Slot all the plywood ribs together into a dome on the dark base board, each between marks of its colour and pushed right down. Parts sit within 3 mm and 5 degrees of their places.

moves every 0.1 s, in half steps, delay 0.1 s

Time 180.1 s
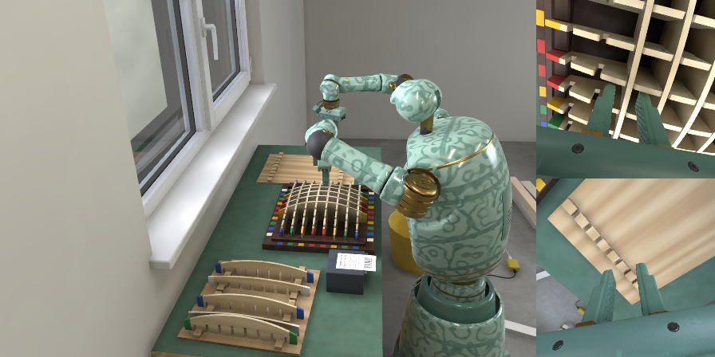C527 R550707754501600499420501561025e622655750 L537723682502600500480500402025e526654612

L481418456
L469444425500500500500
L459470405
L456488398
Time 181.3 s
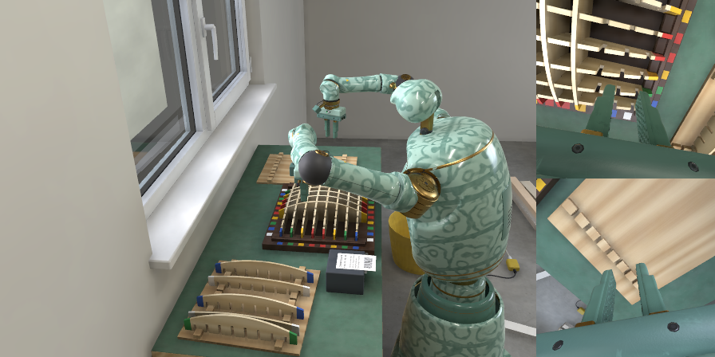C527 R550707753501600499420501561025e622655750 L512708627501600501479501402025e517646557

L455506393497502500500
L455506396
L453506394
L455504396
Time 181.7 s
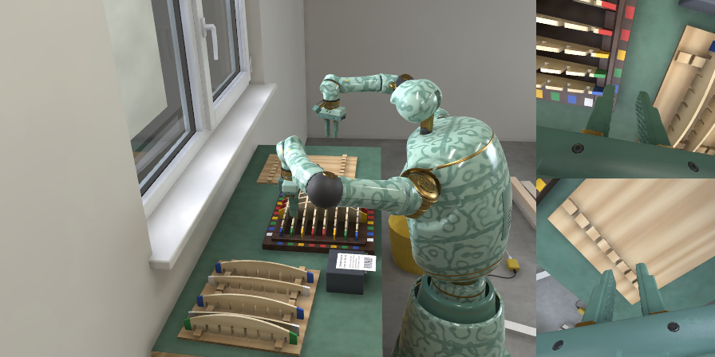C527 R550707753501600499420501561025e622655750 L502709605501600501478501402025e521653537

L456504395
L455504393498502501500
L453506394
L453506394
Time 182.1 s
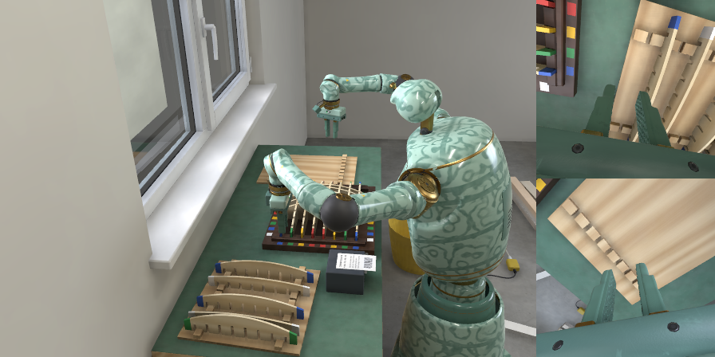C527 R550707753501600499420501561025e622655750 L492710583500600501478501403025e528660522

L455506396497500500500
L455506393
L455506393497500500500
L455504396
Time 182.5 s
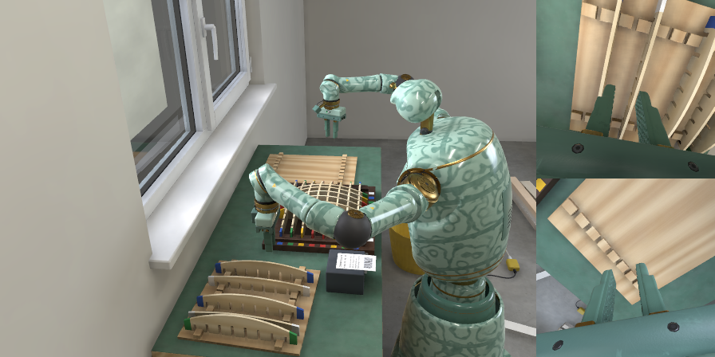C527 R550707753501600499420501561025e622655750 L482711561501600501477501403025e534667513

L455504396497502500500
L455504393e511506494
L455504393e504500499
L455504396e495496504
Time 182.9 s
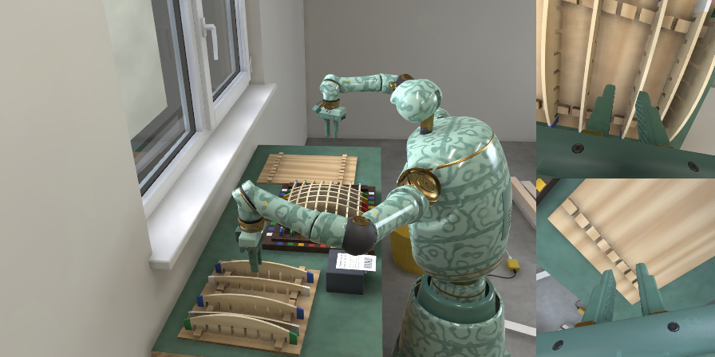C527 R550707753501600499420501561025e622655750 L472711540501600501476501403025e537670510

L458504404
L462504415
L472502435497502502500
L483500455
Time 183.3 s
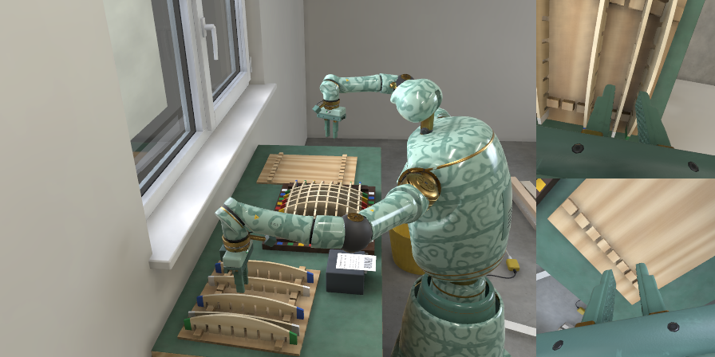C527 R550707753501600499420501561025e622655750 L463712521501600501476501403025e535669512

L492500476
hold
L499500498
hold
